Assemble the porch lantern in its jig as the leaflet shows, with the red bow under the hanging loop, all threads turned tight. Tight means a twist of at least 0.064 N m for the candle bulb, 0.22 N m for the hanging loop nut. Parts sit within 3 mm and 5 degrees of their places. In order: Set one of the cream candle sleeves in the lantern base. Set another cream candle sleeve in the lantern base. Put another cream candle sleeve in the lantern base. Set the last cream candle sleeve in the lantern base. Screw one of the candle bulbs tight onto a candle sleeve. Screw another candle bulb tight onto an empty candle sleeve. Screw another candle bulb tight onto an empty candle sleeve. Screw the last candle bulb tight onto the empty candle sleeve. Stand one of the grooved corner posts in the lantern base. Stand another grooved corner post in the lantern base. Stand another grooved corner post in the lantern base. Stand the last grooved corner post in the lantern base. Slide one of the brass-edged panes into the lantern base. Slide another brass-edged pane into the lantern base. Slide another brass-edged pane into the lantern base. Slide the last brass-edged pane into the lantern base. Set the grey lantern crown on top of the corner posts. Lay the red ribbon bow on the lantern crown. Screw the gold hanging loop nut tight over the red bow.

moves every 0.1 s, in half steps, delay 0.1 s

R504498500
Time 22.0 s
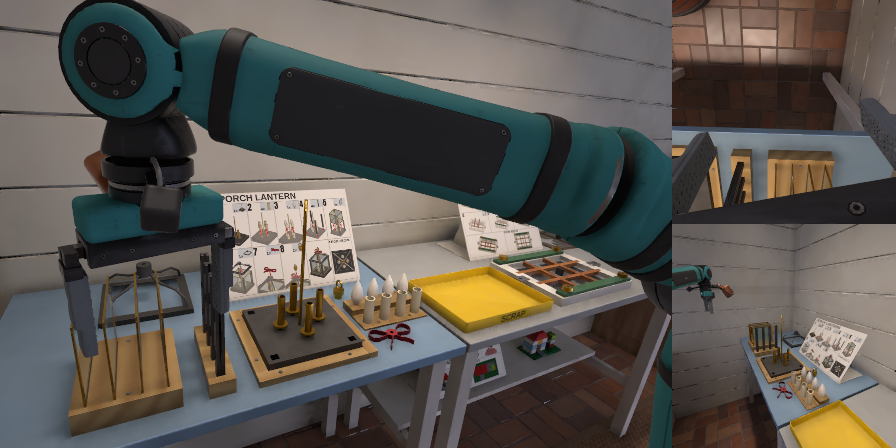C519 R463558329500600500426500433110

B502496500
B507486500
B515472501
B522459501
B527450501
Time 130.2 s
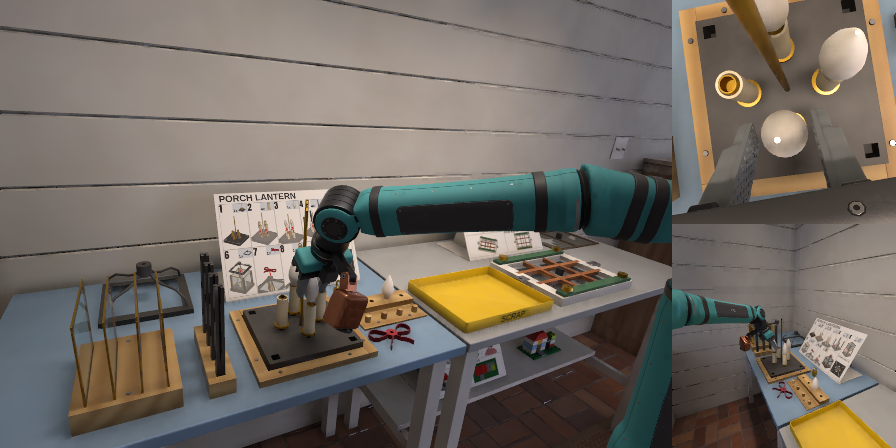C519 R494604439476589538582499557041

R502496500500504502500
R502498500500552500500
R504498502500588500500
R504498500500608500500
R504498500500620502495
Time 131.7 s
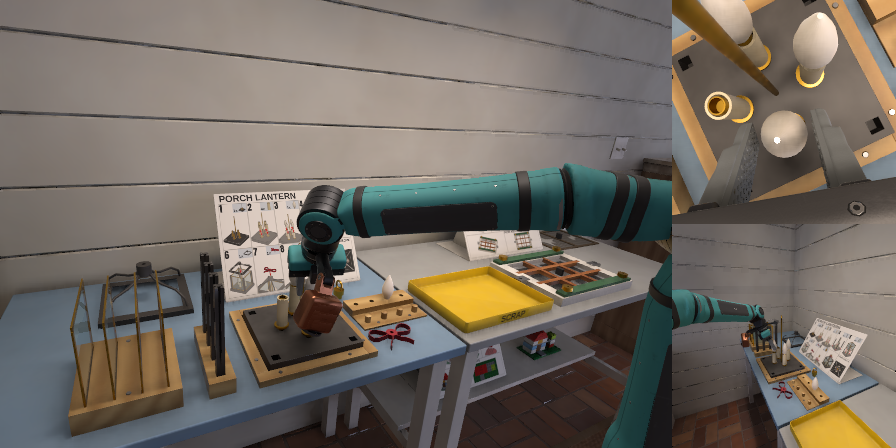C519 R494604439488589543595498530041

R500496500500424502500
R502496500500462502486
R502498500500514500500
R504498500500560500500
R504498500500594500500
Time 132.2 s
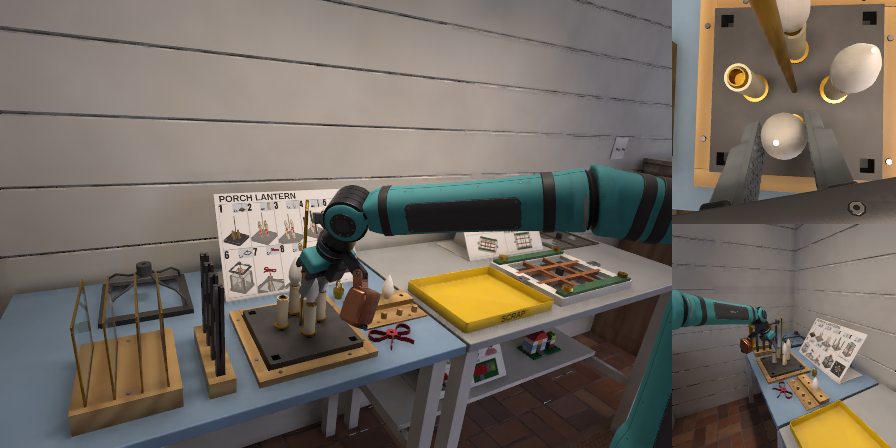C519 R494604440473589536579499561031

R504498500500612500500
R504498500500622502495
R504500498500632502500
R504500498500616504500
R502500498500574504500
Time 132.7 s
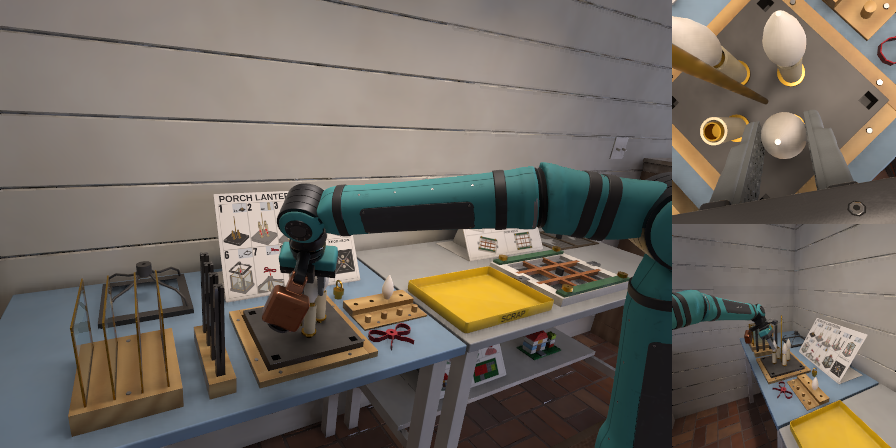C519 R495604440512589544598498478031

R500500500500510504510
R498500500500440504500
R498498500500394502500
R502494500500374502500
R500496500500376502500
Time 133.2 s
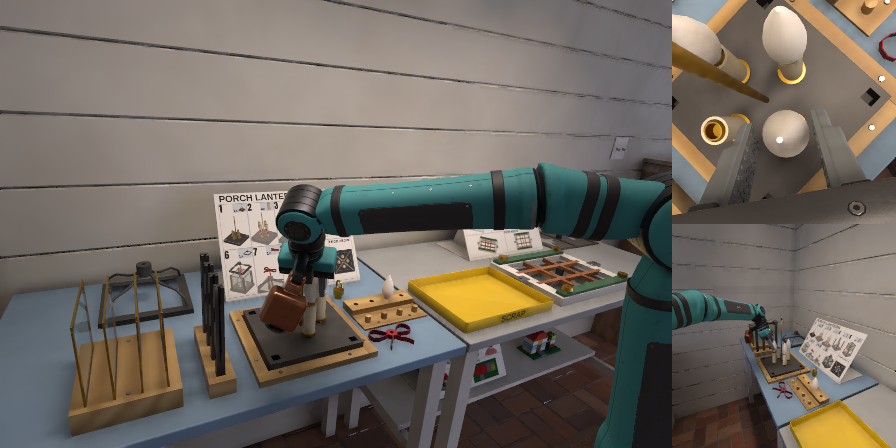C519 R494605439503589545600498497041

R498496498500384502500
R498496498500398502500
R500496498500432502500
R502498500500472502486
R502498500500526502500
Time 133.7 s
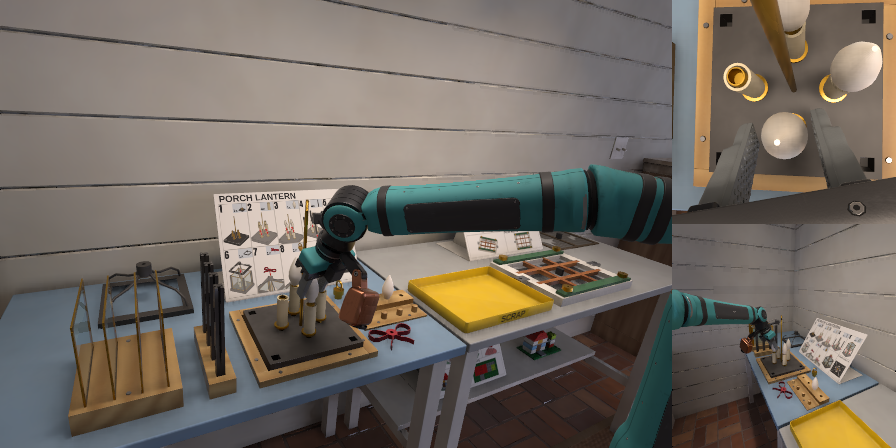C519 R494605439471589534575499566041

R504498502500566500500
R504498500500598500500
R504498500500614500500
R504498500500624502495
R504498500500632502500
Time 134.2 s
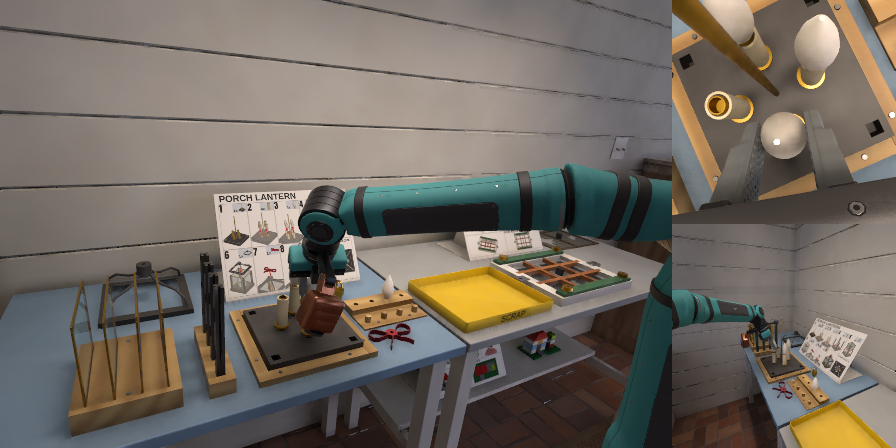C519 R495605440495589545599498514031

R502498498500608504500
R502498498502566502510
R500500500500494504500
R500500502500428504500
R500496502500386504500
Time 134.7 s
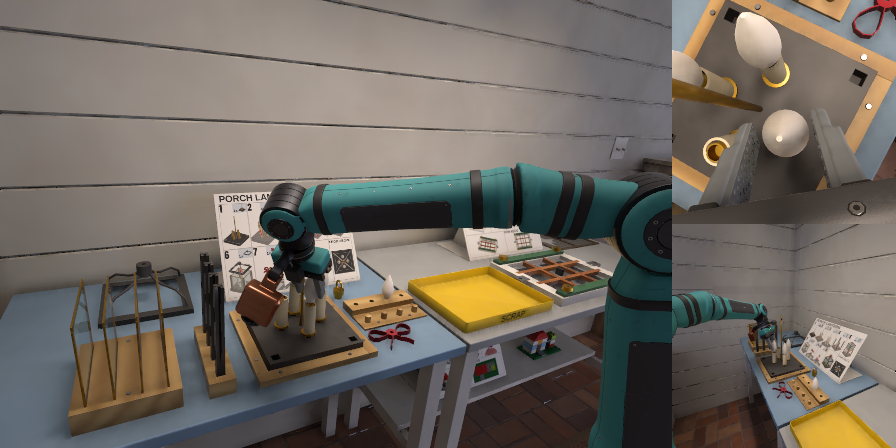C519 R494605440518589542594498465041

R500494500500372502500
R498496498500376502500
R498498498500386502500
R500496498502404502500
R500496500502440502500
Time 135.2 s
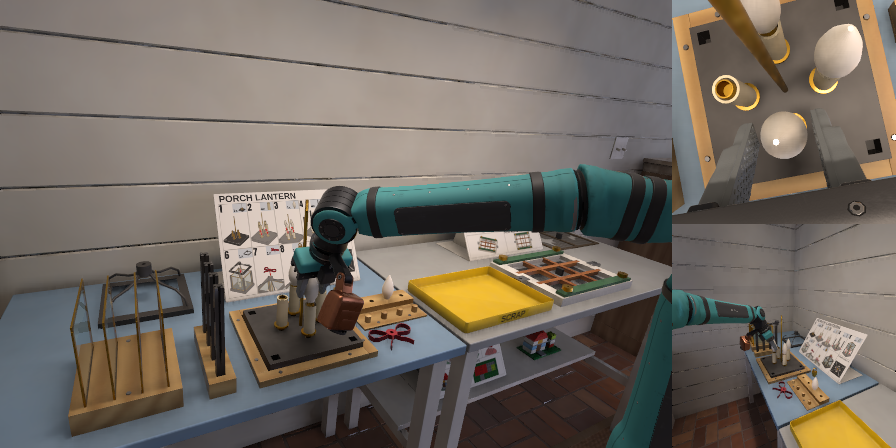C519 R494605439477589539585499552041

R502496500500482500486
R502498500500534500500
R504498500500574500500
R504498500500602500500
R504498500500616502500
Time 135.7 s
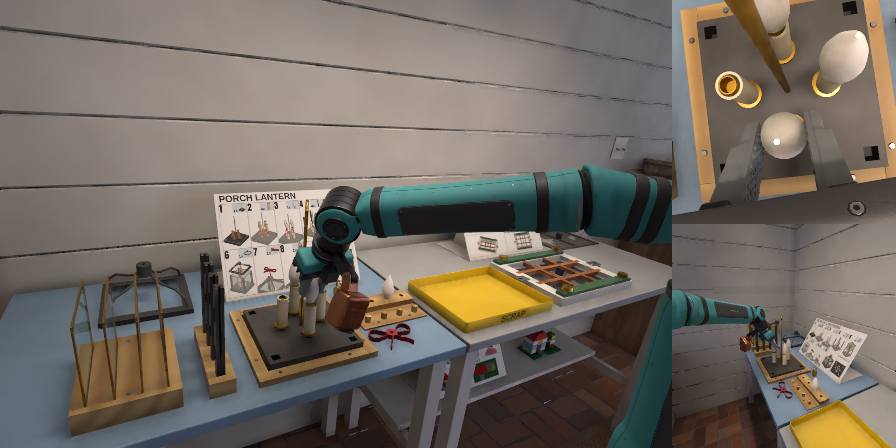C519 R494605440481589541589498545031

R504498500500628502495
R504498500500632502500
R502498498500600502500
R500500500500556504500
R500500500
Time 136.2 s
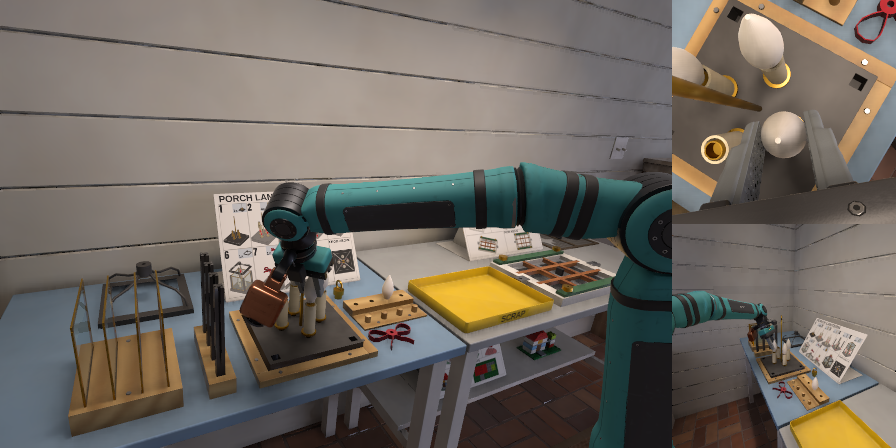C519 R495605440520589541592497460031

hold
hold
R500500500500452502510
R498500500500404502500
R498500500500372502500
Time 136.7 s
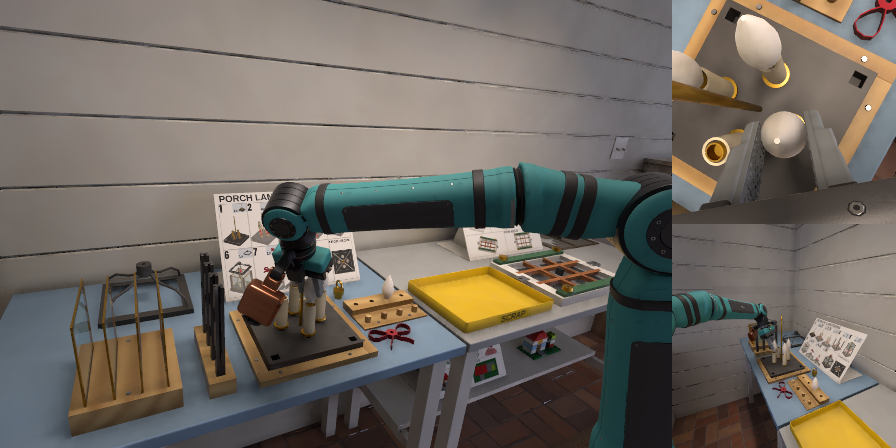C519 R495605440516589542595498469040

R500496500500372502500
R498496498500380502500
R498496498500390502500
R500496498500418502500
R502496500500454502486
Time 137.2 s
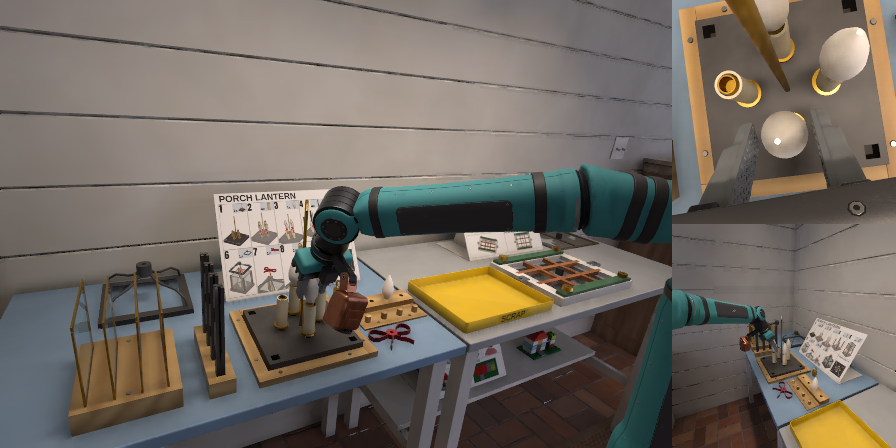C519 R494605439475589538582499557041

R502498500500504502500
R504498502500552502500
R504498502500588500500
R504498500500610500500
R504498500500620500495
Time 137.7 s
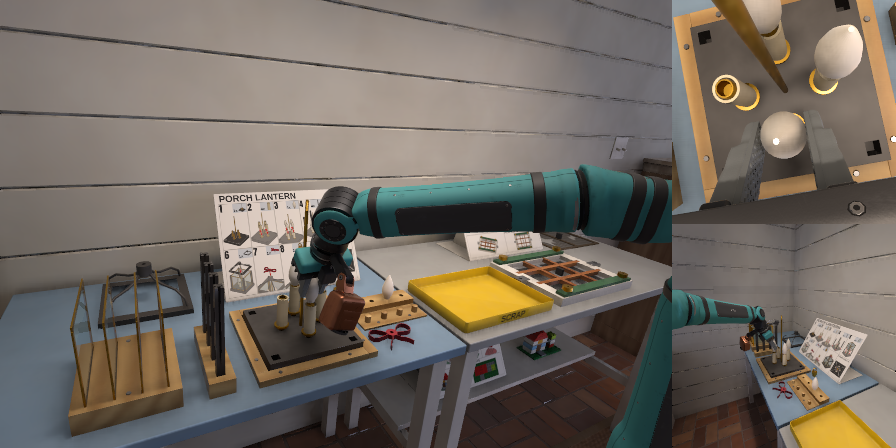C519 R494605440484589542592499539031

R504498500500630502500
R504498500500622504500
R502498500502584504500
R500498500502524504510
R498498502500452504500
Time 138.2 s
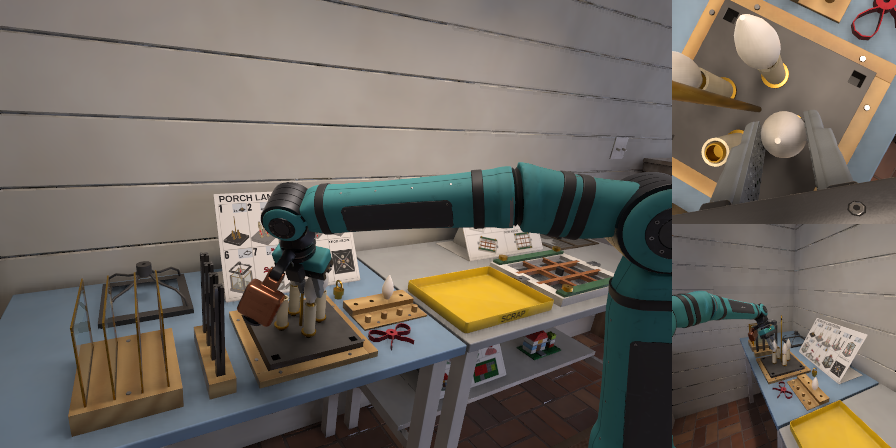C519 R495605440521589540591498458031

R498498500500400504500
R500496500500376502500
R500496498502374502500
R498498498500382502500
R500498498500394502500
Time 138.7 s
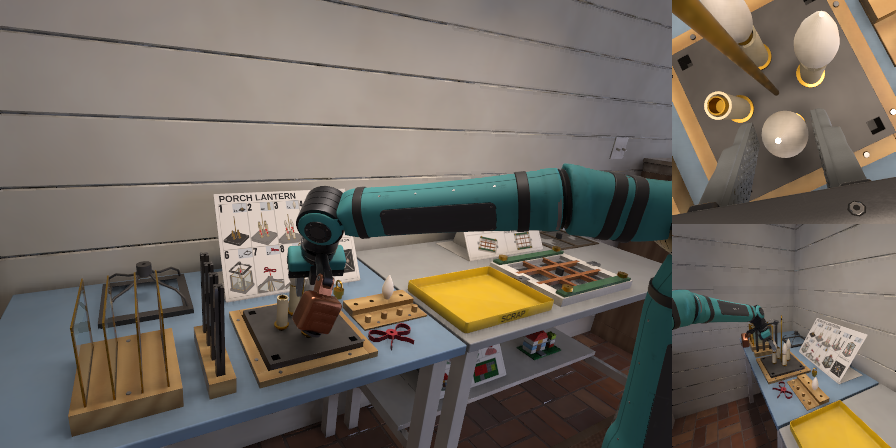C519 R494605439488589543595498530041

R502496500500424502500
R502496500500462502486
R502496500500514502500
R502498500500560500500
R504498500500594500500
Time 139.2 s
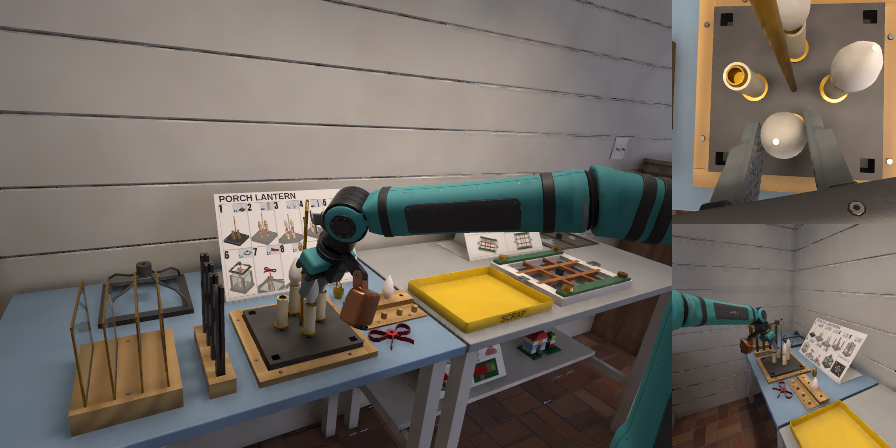C519 R494605439473589536579499561031

R504498500500612500495
R504498500500622502500
R504498500500630502500
R504498500500616504500
R502498500500574504500
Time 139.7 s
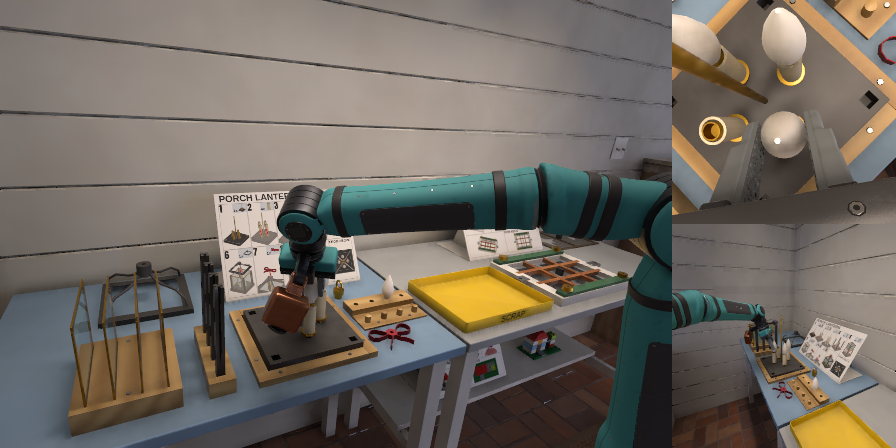C519 R495605440512589544598497478031

R500500500500510504510
R498500502500440504500
R496500500500394504500
R500496500500374504500
R500494498500376502500
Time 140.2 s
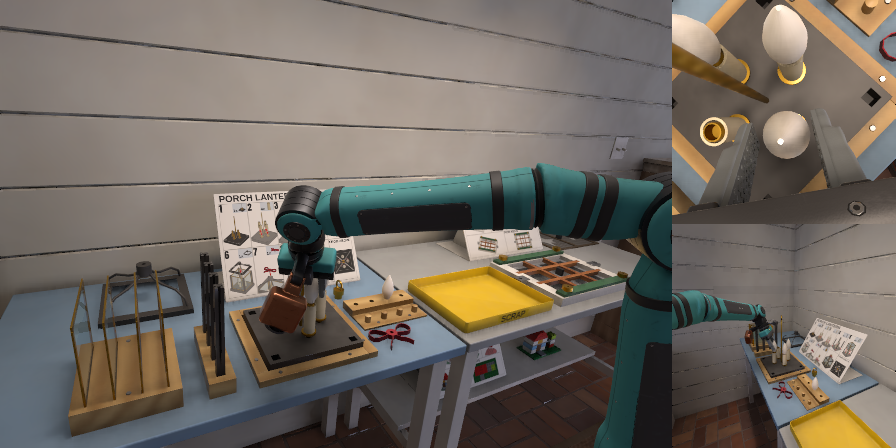C519 R494605440503589545600498497041

R500496498500384502500
R500496498500398502500
R500496498502432502500
R502496500502472502486
R502498500500524500500
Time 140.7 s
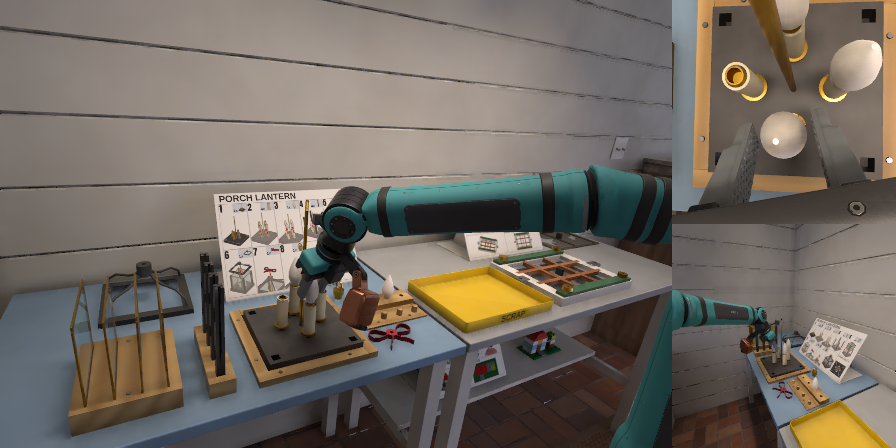C519 R494605439471589535575499566041

R504498502498566500500
R504498502500598500500
R504498500500614502500
R504500500500626502495
R504500500500634502500
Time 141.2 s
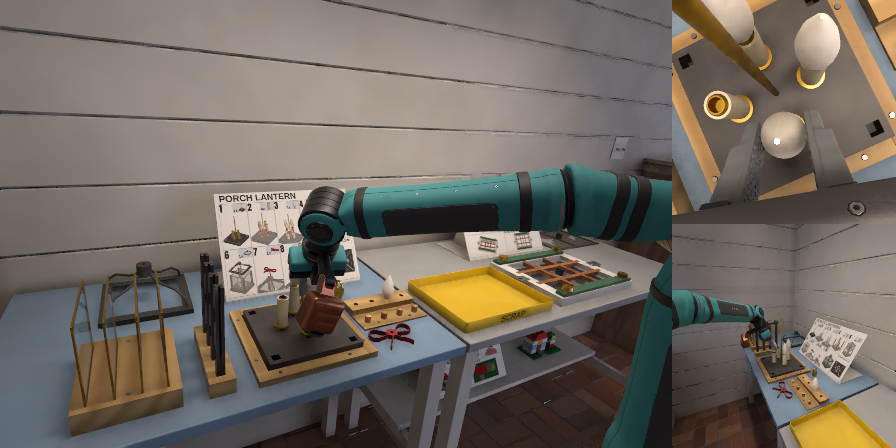C519 R495605440495589545599498514031

R502500500500608502500
R502500500502564502510
R500500500500494504500
R498500500500428504500
R496500500498386504500
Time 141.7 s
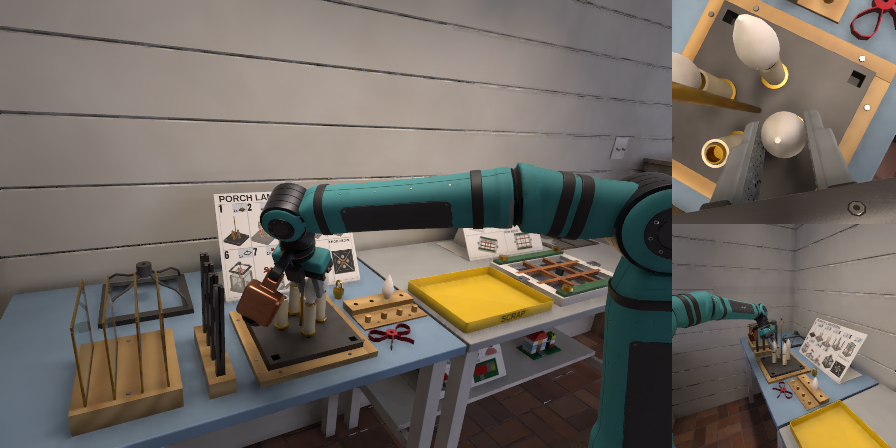C519 R495605440518589542593498464031

R498500500500372502500
R498500498500376500500
R500496498500386502500
R500494498500404502500
R502494500500440502500
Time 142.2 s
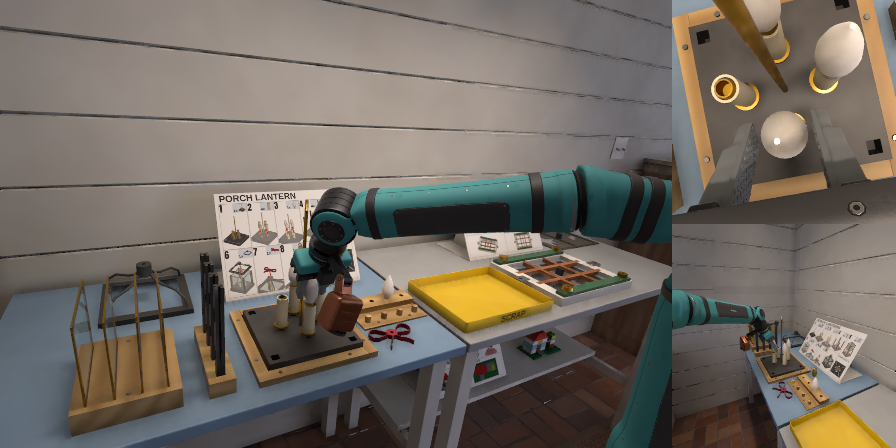C519 R494605439477589539586499552041

R502498500500482500486
R502498500500534500500
R504498500500574500500
R504498500500602500500
R504498500500616502500
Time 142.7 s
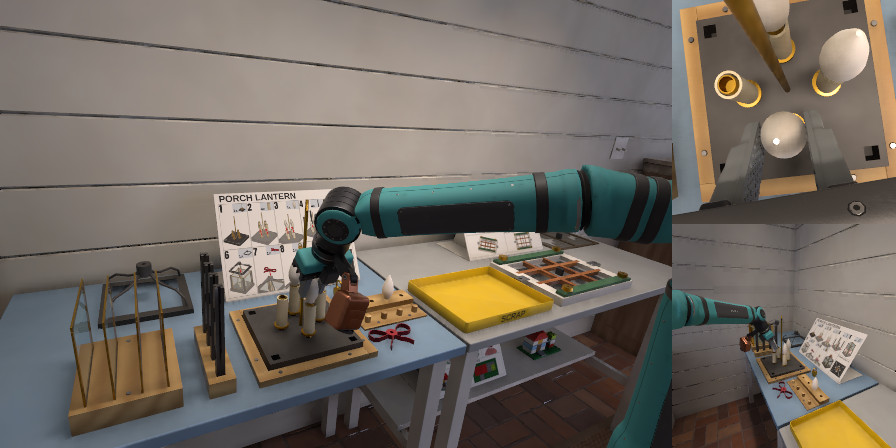C519 R494605440481589541589499545031

R504500500500626502495
R504500500500632502500
R502500500500602502500
R500500500500554504510
R500500502500478504500
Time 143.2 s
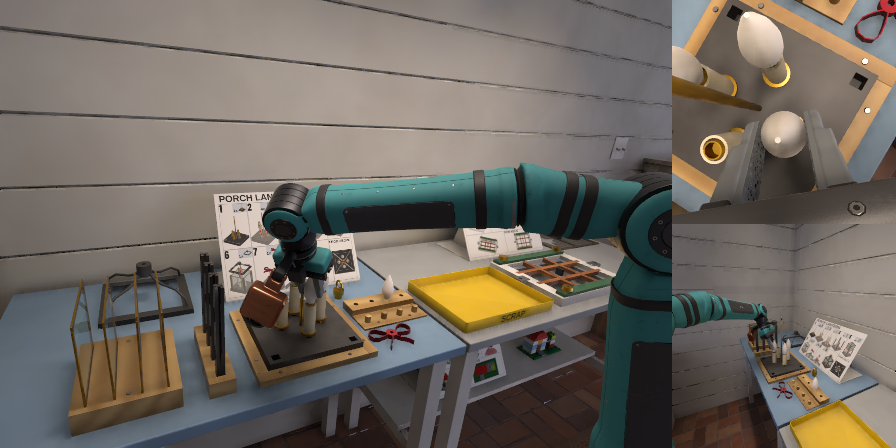C519 R495605439520589541592497460031

R498500502500418504500
R502494500500380502500
R500494498500372504500
R498496498502378502500
R498498498502388502500
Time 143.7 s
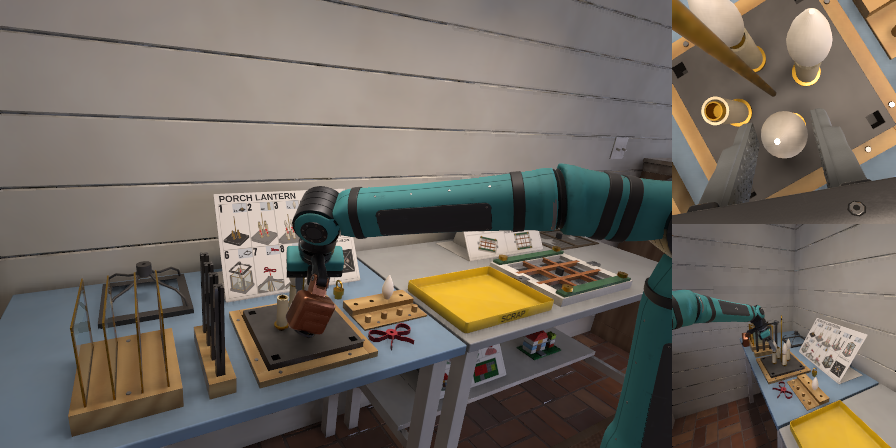C519 R494605440490589544597499524041

R500498498502412502500
R502496500500446502500
R502496500500494502486
R502496500498542500500
R504498500500580500500
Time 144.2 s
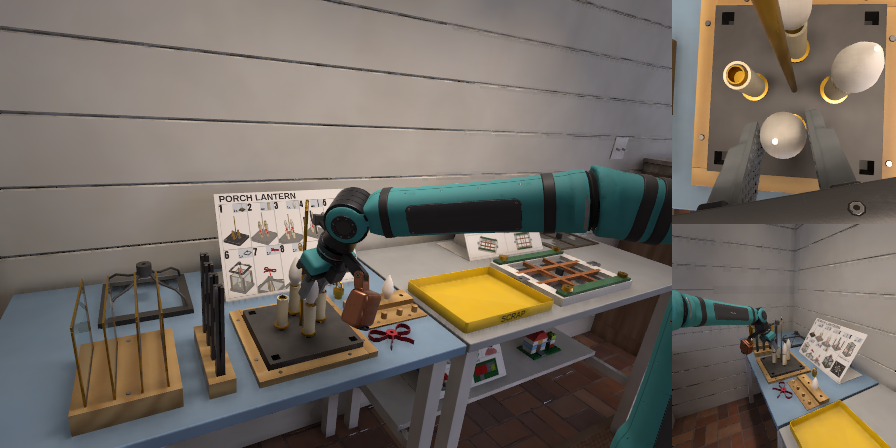C519 R494605439471589536577499564031

R504498500500606500500
R504498500500618502500
R504500500500630502495
R504500500500628502500
R502500500500592502500
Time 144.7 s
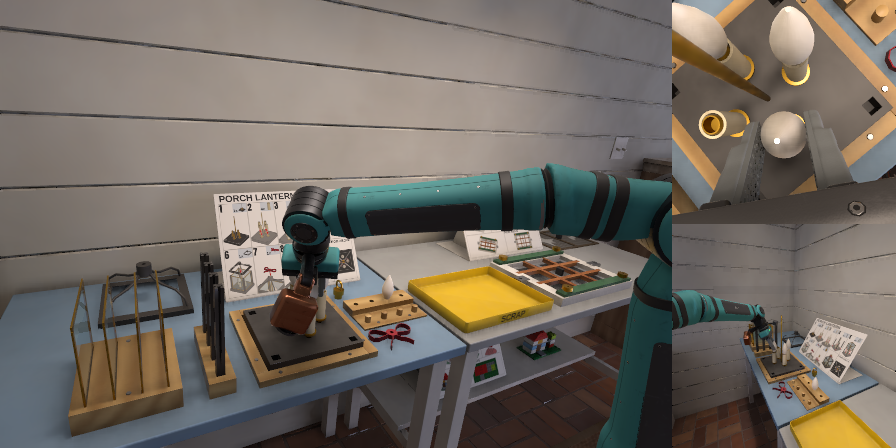C519 R495605440508589545599498486031

R500500500500548504500
R500500500
hold
hold
R498500500500452502510
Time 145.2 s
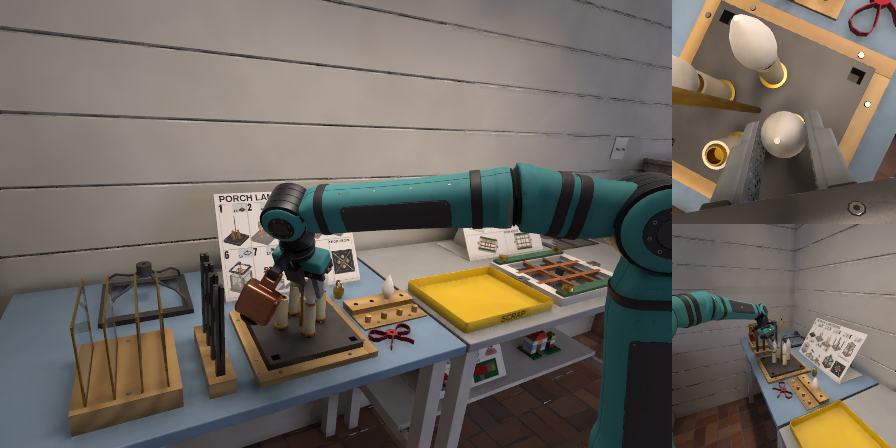C519 R495605439521589540590498457031

R498500500500406502500
R498500500500374502500
R502494500502372502500
R500496500500380502500
R500496498500390502500
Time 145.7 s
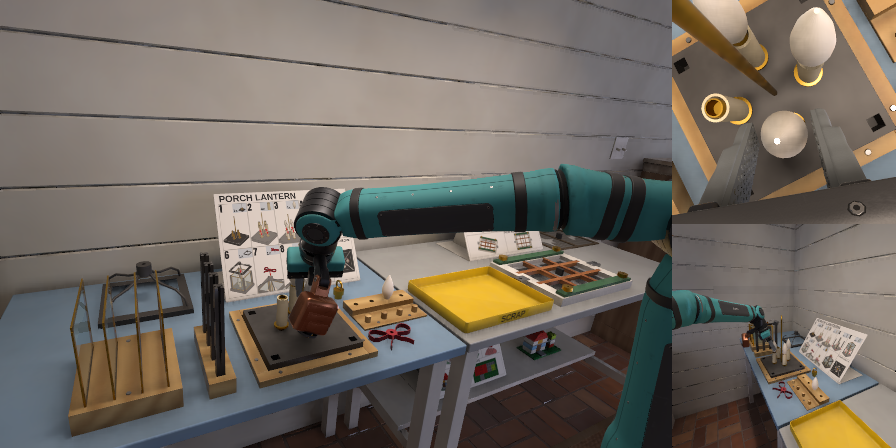C519 R494606440489589544596498527041

R500496498500418502500
R500496498502454502486
R500498500500504502500
R502498502500552500500
R504498502500588500500
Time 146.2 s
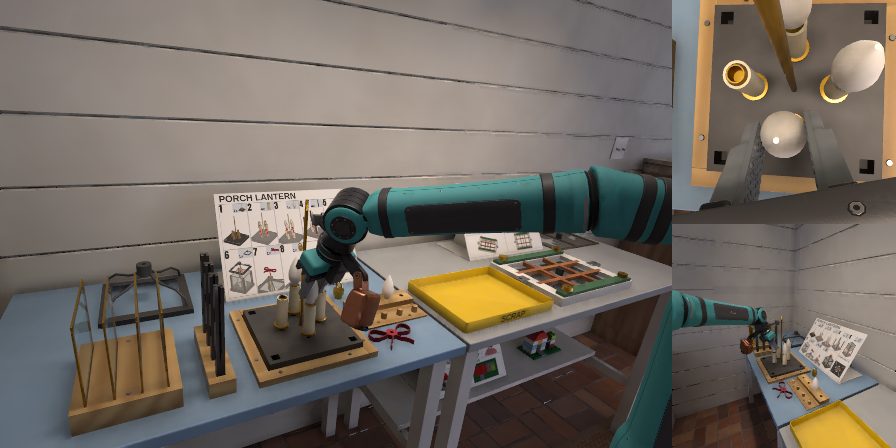C519 R494605439472589536578499563031

R504498502500608500500
R504498500500620502495
R504498500500630502500
R504500500500622504500
R502500500502584504500
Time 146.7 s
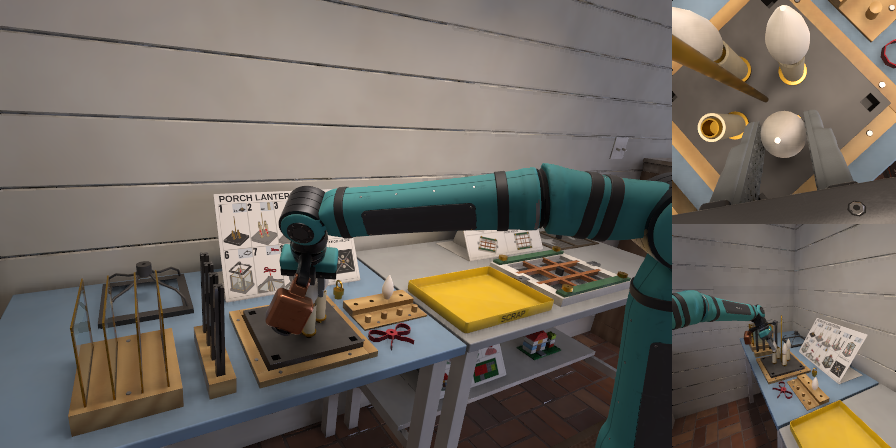C519 R495605440510589544598497482031

R500500500502526504510
R498500502500454504500
R498500502500400504500
R500496500500374504500
R500494498500372502500
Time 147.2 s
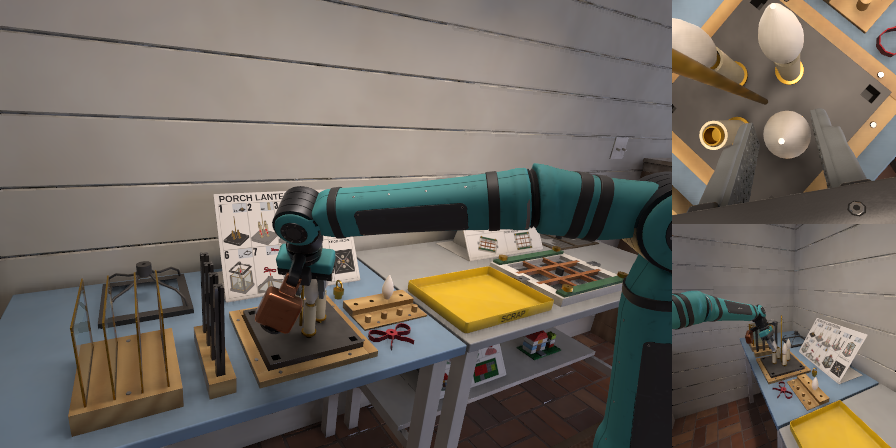C519 R494606440505589545600498492041

R498496498500382502500
R498496500500394502500
R502496498500426502500
R502496500500462502486
R502498500500514500500
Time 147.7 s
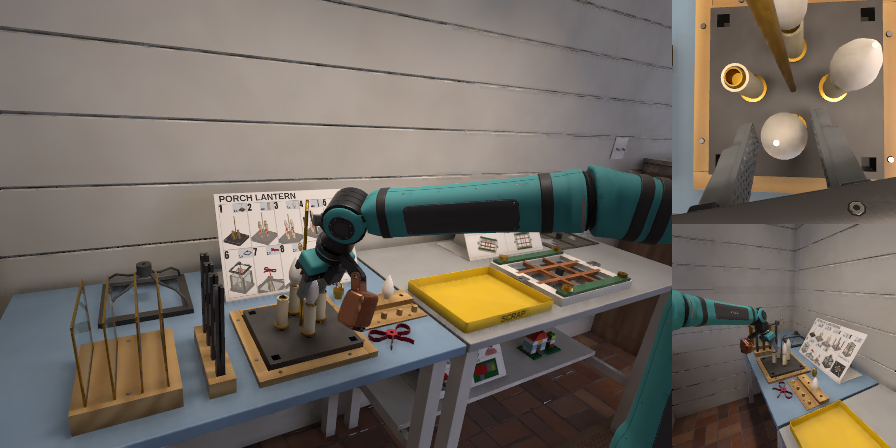C519 R494605439471589535576499565041

R502498502500558500500
R504498500500594500500
R504500500500612500500
R504500500500624502495
R504500500500632502500
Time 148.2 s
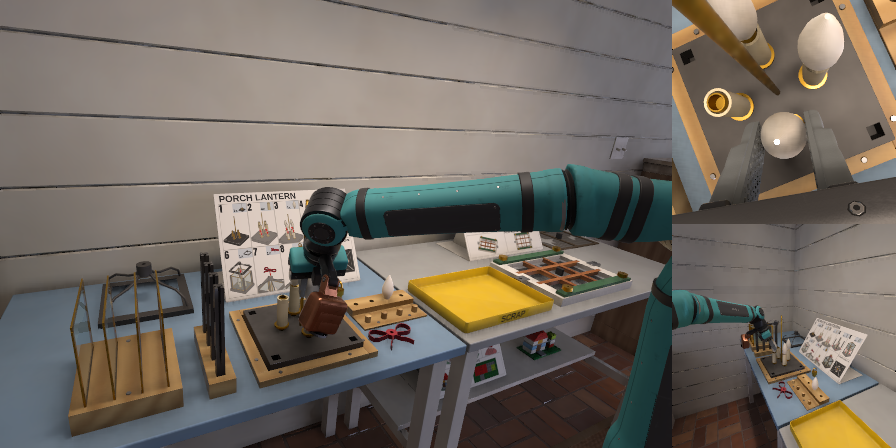C519 R495605440494589545598498518031

R504500498500616504500
R502500500502574504500
R500500500502510504510
R498500502500440504500
R498498500500392504500
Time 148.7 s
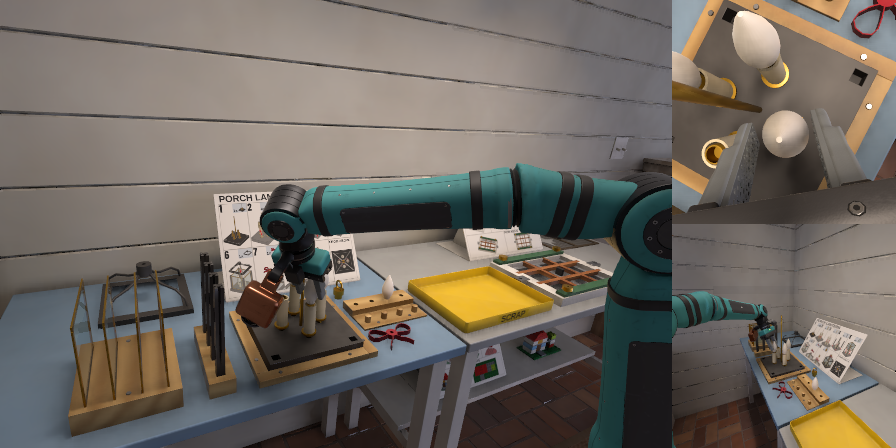C519 R495606440519589542593498462041

R502494500500374502500
R500496498500376502500
R498496498500384502500
R498496500500398502500
R500496500500432502500
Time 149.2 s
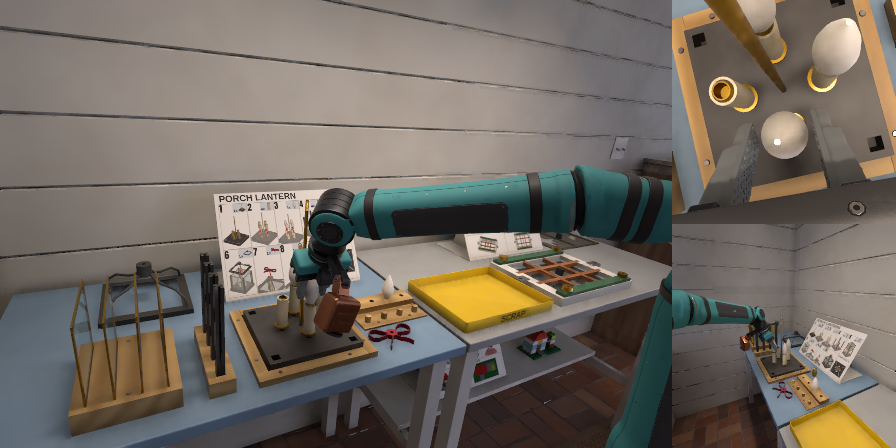C519 R494606439479589540587499549041

R502498500500472502486
R502498500500524500500
R504496500500566500500
R504498500500598500500
R504498500500614502495
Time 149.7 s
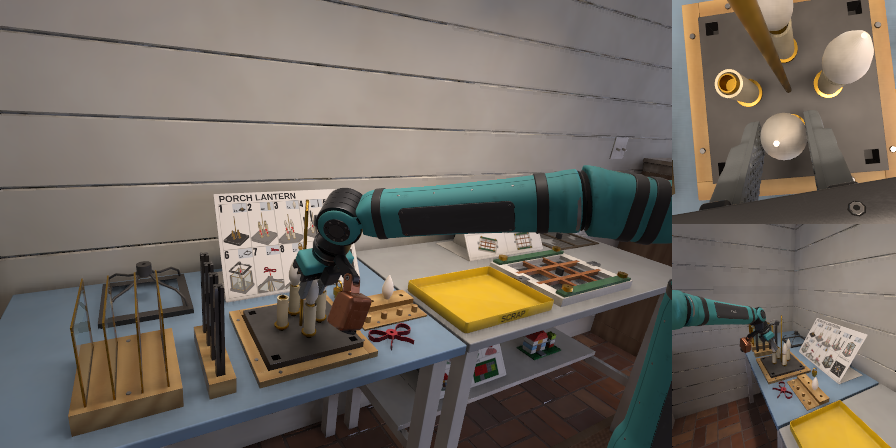C519 R494606440480589540588499548031

R504498498500626502500
R504498498500632502500
R502498498500608502500
R502498498500564504510
R500498500500494504500
